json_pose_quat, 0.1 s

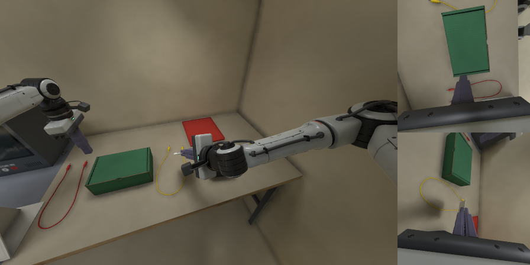R 519 -26 180, 71 38 -59, 64 0 77, 0. L 617 368 167, 0 0 -100, -100 -9 0, 0. Base. Camera 155 -16 569, 77 -14 -62, -18 -98 0
{"right": {"position": [0.519, -0.026, 0.180], "rotation": [0.171, 0.571, 0.684, 0.420], "gripper": 0.000}, "left": {"position": [0.617, 0.368, 0.167], "rotation": [0.000, 0.738, -0.674, 0.000], "gripper": 0.000}, "base": [0.000, 0.000, 0.000]}

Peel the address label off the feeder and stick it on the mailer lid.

{"right": {"position": [0.528, 0.018, 0.179], "rotation": [0.169, 0.563, 0.687, 0.427], "gripper": 0.002}, "left": {"position": [0.616, 0.368, 0.168], "rotation": [0.001, 0.738, -0.675, 0.000]}}
